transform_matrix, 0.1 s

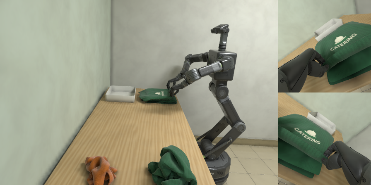R 400 -208 82, 18 11 -98, 98 1 18, 1, tips 14 44 122, 16 61 125, 4 60 126, -13 52 122, -27 54 109. L 396 24 83, 18 -9 -98, -98 -1 -18, 0, tips 20 -45 121, 16 -61 125, 4 -58 125, -12 -53 122, -28 -55 109. Base. Camera 682 1953 678, 2 -96 -29, -100 -4 5
right matrix: -0.030 0.983 0.179 0.400 0.994 0.010 0.109 -0.208 0.106 0.181 -0.978 0.082; gripper: 0.001; thumb: 0.014 0.044 0.122; index: 0.016 0.061 0.125; middle: 0.004 0.060 0.126; ring: -0.013 0.052 0.122; little: -0.027 0.054 0.109
left matrix: -0.007 -0.983 0.182 0.396 -0.995 -0.010 -0.094 0.024 0.095 -0.182 -0.979 0.083; gripper: 0.000; thumb: 0.020 -0.045 0.121; index: 0.016 -0.061 0.125; middle: 0.004 -0.058 0.125; ring: -0.012 -0.053 0.122; little: -0.028 -0.055 0.109
base: 0.000 0.000 0.000

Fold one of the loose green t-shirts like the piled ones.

right matrix: -0.029 0.984 0.176 0.388 0.994 0.010 0.108 -0.208 0.105 0.178 -0.978 0.072; gripper: 0.000; thumb: 0.020 0.073 0.106; index: 0.019 0.038 0.116; middle: 0.005 0.048 0.120
left matrix: -0.007 -0.985 0.170 0.385 -0.995 -0.011 -0.100 0.023 0.101 -0.169 -0.980 0.072; thumb: 0.020 -0.072 0.105; index: 0.020 -0.038 0.116; middle: 0.005 -0.049 0.120
